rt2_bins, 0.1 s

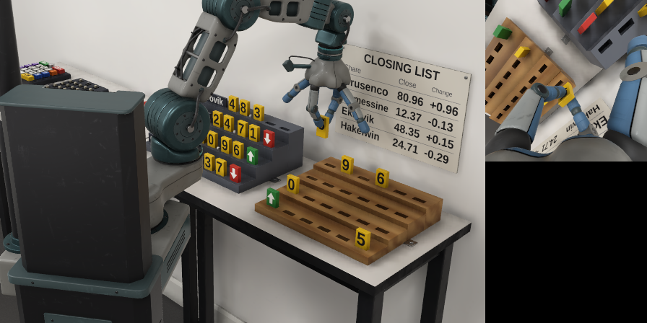R 510 -355 133, 3 4 -100, 82 -57 0, 7, tips 0 -14 158, 124 0 138, 0 13 159, -124 0 138. Base. Camera -1149 -449 764, 90 16 -41, 18 -98 1

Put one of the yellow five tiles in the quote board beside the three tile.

0 139 144 129 128 128 128 255 128 128 128 128 128 128 128 128 128 128 128 128 128 128 128
